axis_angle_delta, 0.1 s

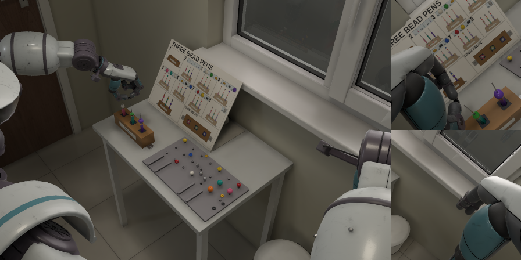R 594 -583 1175, -1 0 -100, 100 0 -1, 119, tips 21 -14 152, 30 130 154, 6 130 155. L 758 332 893, 5 -2 -100, -92 38 -6, 0, tips 25 -44 133, 27 -70 135, 9 -56 79. Base. Camera -16 -640 1823, 57 47 -67, 64 -77 0

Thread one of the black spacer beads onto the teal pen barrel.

right position: 0.0 0.0 0.0
left position: 0.0 -0.1 -0.4; thumb: 0.1 -0.4 -0.1; index: 0.1 0.3 -0.1; middle: 0.0 0.0 0.0
base: 0.0 0.0 0.0
